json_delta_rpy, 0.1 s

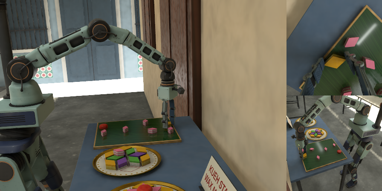R 653 109 41, 0 -1 -100, -55 -84 1, 61. Base. Camera 489 -1303 524, 3 97 -24, 100 -5 -5

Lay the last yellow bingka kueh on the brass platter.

{"arm": {"position": {"x": 0.0, "y": 0.0, "z": 11.3}}}
